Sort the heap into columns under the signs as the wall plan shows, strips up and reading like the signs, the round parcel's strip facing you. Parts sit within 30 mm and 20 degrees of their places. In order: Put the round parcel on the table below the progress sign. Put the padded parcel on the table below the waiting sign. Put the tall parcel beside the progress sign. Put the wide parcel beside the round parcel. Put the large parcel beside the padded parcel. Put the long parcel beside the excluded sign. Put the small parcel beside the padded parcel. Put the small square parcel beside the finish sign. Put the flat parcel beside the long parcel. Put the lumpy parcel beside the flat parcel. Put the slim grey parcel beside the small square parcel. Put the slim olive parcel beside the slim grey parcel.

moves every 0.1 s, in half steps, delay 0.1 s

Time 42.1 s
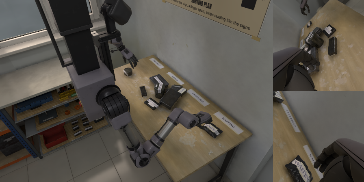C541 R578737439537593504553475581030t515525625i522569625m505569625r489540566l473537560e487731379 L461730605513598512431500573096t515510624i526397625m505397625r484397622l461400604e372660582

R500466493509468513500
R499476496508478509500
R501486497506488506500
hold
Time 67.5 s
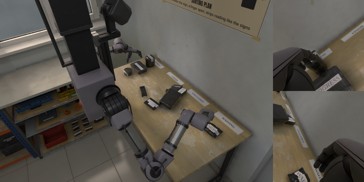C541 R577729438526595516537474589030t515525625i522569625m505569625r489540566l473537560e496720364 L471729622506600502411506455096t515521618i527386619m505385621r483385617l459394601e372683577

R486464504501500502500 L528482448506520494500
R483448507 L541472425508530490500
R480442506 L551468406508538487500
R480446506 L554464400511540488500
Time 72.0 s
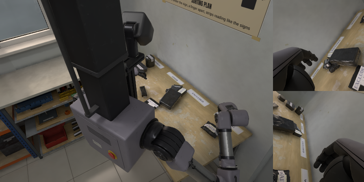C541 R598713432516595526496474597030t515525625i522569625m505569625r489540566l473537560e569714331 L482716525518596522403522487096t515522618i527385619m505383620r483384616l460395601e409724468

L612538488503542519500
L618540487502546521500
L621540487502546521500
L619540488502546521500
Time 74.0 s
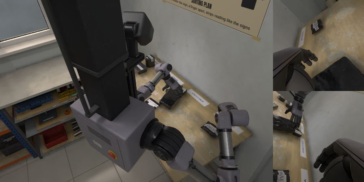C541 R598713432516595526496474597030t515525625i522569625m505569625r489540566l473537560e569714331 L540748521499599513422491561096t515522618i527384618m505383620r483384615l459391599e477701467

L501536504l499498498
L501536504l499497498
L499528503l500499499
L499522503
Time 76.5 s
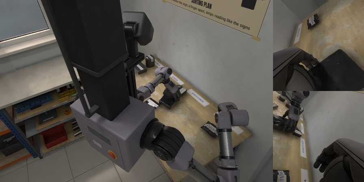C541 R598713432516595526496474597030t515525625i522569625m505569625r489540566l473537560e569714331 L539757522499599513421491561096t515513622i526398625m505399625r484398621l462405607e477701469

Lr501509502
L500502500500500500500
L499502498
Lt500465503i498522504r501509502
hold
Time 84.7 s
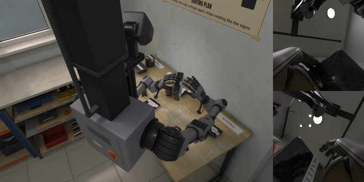C541 R553703490425486565484408463096t515477617i527616618m505617619r483617615l458612596e556706406 L543704493590490458524592531096t516515622i526397625m505399626r484399622l462405607e453720467

R482498519t500503501i500499501m500498502r500498502l501498502
R492496510500500500500t500505502i500496503m500495503r501495503l501495503
Rt500505502m500495503r501495503l501495503
Rt500504502i499495503m500495503r501494503l501495503 Lt497470504i498524504m499514500r501508501
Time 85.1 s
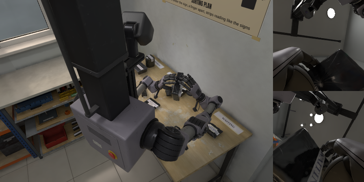C541 R549703493425487565484408463096t515480619i527614620m505613621r483614617l459608599e555705408 L543704493590490458524592531096t516515622i526397625m505399626r484399622l462405607e453720467

Ri499494503m500495503r501495503l501496503
Rt500503502i499495503m500495503r500496503
Rm500495502r500496502l501496503
Rt500503502i500501500m500495501r501494501
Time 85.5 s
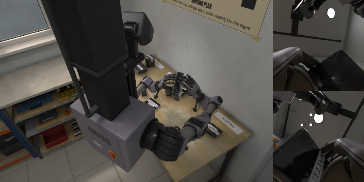C541 R550703493425487565484408463096t515484621i526610622m505607625r484608621l460603602e555705408 L543704493590490458524592531096t515515622i526398625m505399626r484399622l462405607e453720467

Rt500504502i500500499m500495500r501494500l501497502
Rt500499500m500496500r500495500l501497502
Rt500511502i499491503m500498500r500498501
Rt501526505i499485505m500494501r500496501
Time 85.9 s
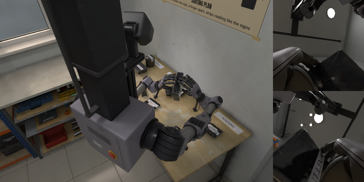C541 R550703493425487565484408463096t515484621i526610622m505605625r484603621l461599605e555705408 L543704493590490458524592531096t515515622i526398625m505399626r484399622l462405607e453720466

Rt501539504i499479506m500490501r500494501
Rt501536503i499479505m500488501
R499500503t501540504i498474506m500483500r500493501l500498501
Ri498474506m500482500l501496502
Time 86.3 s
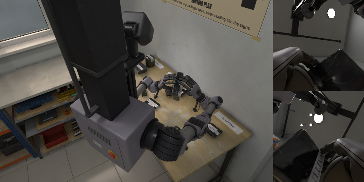C541 R550703493425487565485408463096t515490623i526608623m505605625r484603621l461599605e555705408 L543704493590490458525592531096t515515622i526397625m505399626r484399622l462405607e453720467

Rt502540504i498474505
Ri498474505m500484500
Lt501470504i498524504m499514500
Rt503543504i498477505
hold
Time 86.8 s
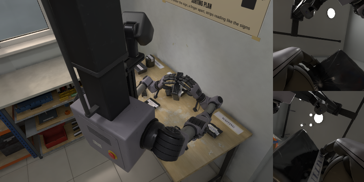C541 R550703493425487565484408463096t514487623i526607624m505604625r484602621l462595607e555704408 L543704493590490458524592531096t514515622i526397625m505399626r484399622l462405607e453720467

L500498500
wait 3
L500498500
Rt504542504i498476505r500494501
Li498524504m499513500
hold
L502500499t500474504i499520503m499511500r501507501
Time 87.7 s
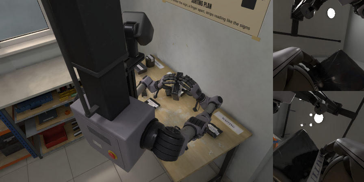C541 R550703493425487565484408463096t516487623i526607624m505604625r484601622l462595607e555704408 L542704494590490458524592531096t515516622i526398625m505399626r484399622l462405607e452720467

Lt500490503i499508502m500505500r500503501
Lt500501500i500499500m500500501r500499500
Lm500499500l500499500
Rt502542504i499478505r500494501 Li500499500r500499500
Lt500498501i500499500m500498500r500498500l500498499
Lt500499500i500498499m500497500r500497500l499497498
Lt500502499i501493496m500494498r499494498l499493497
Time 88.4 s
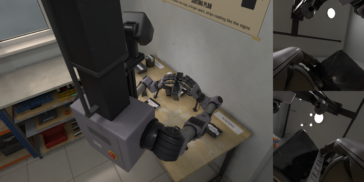C541 R550703493425487565484408463096t516487623i526607624m505604625r484601622l462595607e555704408 L542704493590490458524592531096t515520620i526395625m505397626r484396622l462405607e452720467

Lt500505497i501490494m500491495r499491496l497487493
Lt500506496i501489493m500488494r499491495l496483489
Lt500506497i501489493m500488493r499491495l497489492
Lt500507496i501489492m500488492r499492494l498490492
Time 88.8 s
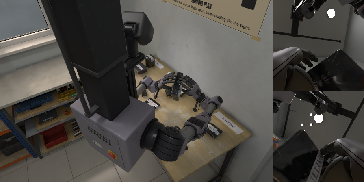C541 R549703493425487565484408463096t516487623i526607624m505604625r484601622l462595607e555704409 L542704493590490458525592531096t515525617i527383617m505384620r483385617l459391598e453720467

Lt500508493i501490492m500490492r499488491l498489490
Rt501541504i499478505m500484501r500494501 Li501494495r499492494
Li500498499r499494496l499496496
Ri499479505r500494501 Ll500499498
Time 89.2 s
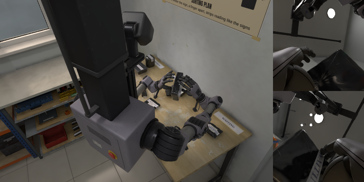C541 R549703493425487565484408463096t515487623i526607624m505604626r484601622l462595607e555704409 L542704493590490458525592531096t515533610i528374610m505374612r482374609l456381589e453720467

L498500501r500499499
L487502506
Ri499479505r499494501 L473504513
R501500497499502498500i499479505r499494501 L447506525
R501502494496502498500t501541504i499479505r499494501 L427508534499498503500
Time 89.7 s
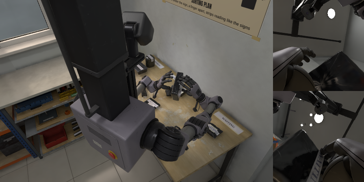C541 R550703493425487565484408463096t515487623i526607624m505604626r484601622l462595607e555705408 L539704495590490458524592531096t515533610i528374611m505374612r482374608l457383591e448721468

R503508486492506496500i499479505r499493501 L419508537499488517500
R505512478487508492500i499479505r499493501 L426506532497476535500
R508520461478514485500i499479505r499493501 L431504526496470545500
R514526448470520479500i499479505r499493501 L434504524496468548500
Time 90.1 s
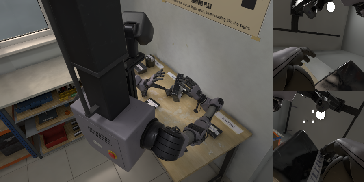C541 R551706490428496569477407471096t515487623i526607624m505604626r484601621l462595607e552717397 L523706503595506469504595532096t515533610i528374611m505374612r482374608l457383591e426727466

R514532438465522475500i499479505r499493501 L437502525496466545500
R515530435464524474500i499480505r499493501 L439500524496466545500
R515532435462526472500i499480505r499493501 L438500526498468547500
R514532433462526472500i499480505r499493501 L438502526498468547500
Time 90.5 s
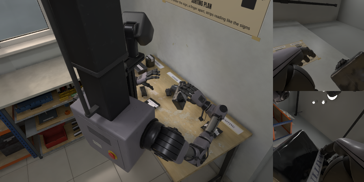C541 R554714477443528577457410502096t515487623i526607624m505604626r484601621l462595607e549729374 L509708509592539491464590525096t515533610i528374611m505374612r482374608l457383591e400724465

R513532436464524474500i499480505r499493501 L443504526496468545500
R515534435462524472500i499480505m500483500r499493501 L444502527496468545500
R514534438462524472500i499480505r499493501 L446502526498468544500
R514534438461526470500i500480505r499493502 L442502529498468547500
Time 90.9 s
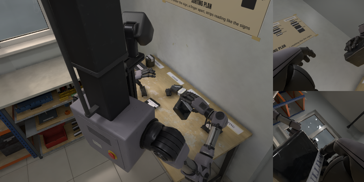C541 R558723464466559573444425534096t515487623i526607624m505604626r484601621l462595607e548732355 L496710515574567508432573511096t515533610i528374611m505374612r482374608l457383591e384716466

R512536439461526470500t502541504i500480505r499493502 L443504530496466548500
R512536439461526470500i500480505r499493501 L444506532498466547500
R514536441461524470500i500480505r499494501 L448506530498468544500
R515538442462524472500i500480505r499494501 L453506526496472541500
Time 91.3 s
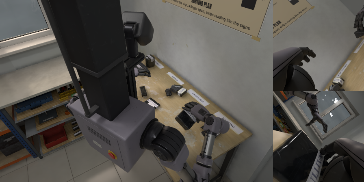C541 R562732450494582557439452563096t515487623i526607624m505604626r484601622l462595607e542734345 L483711521544588520412546491096t515533610i528374611m505374612r482374608l457383591e380712467

R515540442460526472500i500480505r499494501 L462506523498478533500
R515542442460526472500i500480505r499494501 L475506517498486523500
R510546450465522475500i500480505r499493501 L487504509499492513500
R508552461473516482500i500480504r499493501 L495502503
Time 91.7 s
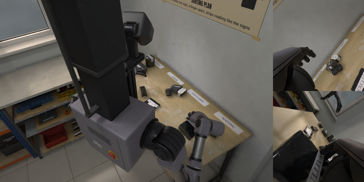C541 R567741437520593531447484583096t515487623i526607624m505604626r484601622l462595607e527738348 L475712525522595523406528478096t515533610i528374611m505374612r482374608l457383591e384714469

R505550478483508489500t502540504i500481505r499493501 L500502500499500503500
R502540492i500481504r499493501
R500524500497500499500i500481504r499493501
Rt501540504i500481504r499493501
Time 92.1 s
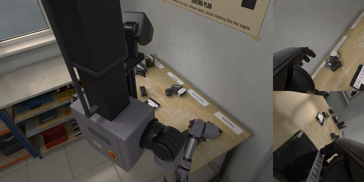C541 R568750432528594521451495587096t516487623i526607624m505604626r484601622l462595607e520739349 L475713525521595523406526477096t515533610i528374611m505374612r482374608l457383591e385714469

R498500501i500482504r499493501
Ri500482504r499493501
Ri500482504r499493502
Ri500482504r499493502
